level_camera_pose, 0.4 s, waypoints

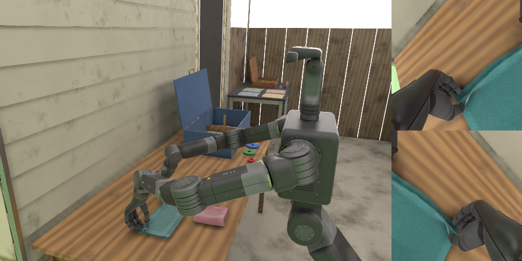R -131 758 1278, 34 93 -9, -90 35 26, 18, tips 15 30 125, 21 63 125, 4 63 125, -13 64 122, -28 66 109. L -210 759 1070, 32 93 -15, 85 -36 -38, 19, tips 15 -30 125, 21 -64 125, 4 -64 125, -13 -64 121, -28 -66 109. Base. Camera 1572, 0 31 95, 100 -1 0
R467689570534593491410535526018t500500500i500500500m500500500r500500500l500500500 L448690518532593485585464462019t500500500i500500500m500500500r500500500l500500500 B500500500

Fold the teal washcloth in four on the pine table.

R465684570525596493407526527027t500496500i500505500m500505500r500504500l500504500 L446684518524597489588474461026t500504500i500496500m500496500r500496500l500496500
